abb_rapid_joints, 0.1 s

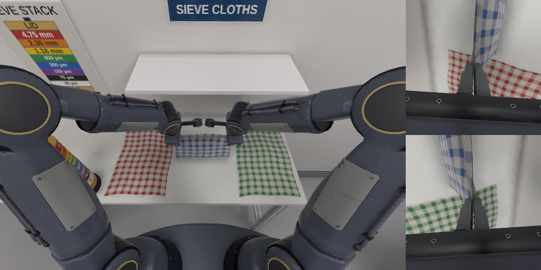R joints -18 28 2 114 -57 32 -26, 488 -107 180, 43 0 -90, 90 0 43, 2. L joints -22 28 -2 113 -54 32 -29, 487 103 181, 42 0 -91, -91 0 -42, 2. Torso joints 541. Base. Head 0 52. Camera 48 0 748, 61 0 -79, 0 -100 0
T_ROB_R: MoveAbsJ [-18.5,28.1,1.8,113.8,-57.3,32.2,-26.4], vmax, fine, tool0;
T_ROB_R: g_MoveTo 2.4;
T_ROB_L: MoveAbsJ [-22.2,28.3,-2.1,113.3,-53.7,31.5,-28.8], vmax, fine, tool0;
T_ROB_L: g_MoveTo 2.4;
Set_torso [541.0];
Set_base [0.0,0.0,0.0];
Set_head [0.0,52.1];

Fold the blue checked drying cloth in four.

T_ROB_R: MoveAbsJ [-18.5,28.0,1.8,113.7,-57.3,32.3,-26.4], vmax, fine, tool0;
T_ROB_R: g_MoveTo 1.3;
T_ROB_L: MoveAbsJ [-22.6,28.2,-2.6,113.7,-54.5,31.0,-28.0], vmax, fine, tool0;
T_ROB_L: g_MoveTo 2.0;
Set_base [-0.1,-0.2,0.0];
